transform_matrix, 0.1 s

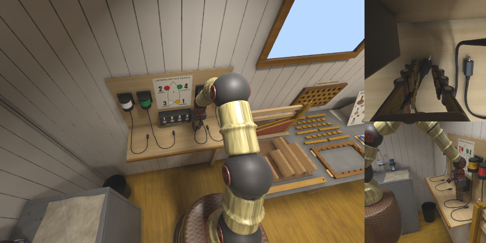R 658 -54 28, 8 -1 -100, -4 -100 1, 25. Camera 55 176 876, 62 -12 -77, -19 -98 0
matrix: 0.996 -0.036 0.076 0.658 -0.035 -0.999 -0.008 -0.054 0.076 0.006 -0.997 0.028; gripper: 0.025

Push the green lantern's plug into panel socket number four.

matrix: 0.996 -0.036 0.076 0.658 -0.035 -0.999 -0.009 -0.055 0.076 0.006 -0.997 0.028
